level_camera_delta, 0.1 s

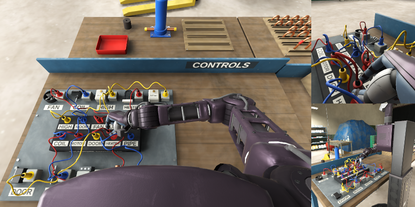R -171 514 157, -48 78 -40, -63 1 77, 5, tips 13 27 104, 14 50 105, 6 38 52, -8 36 47, -18 35 43. Base. Head 0 62. Camera 612, 0 88 47, 100 0 0

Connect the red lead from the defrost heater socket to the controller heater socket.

R505508494500500500495t501512497i501489496m500500500r500499501l500500500 B500500500 E501500
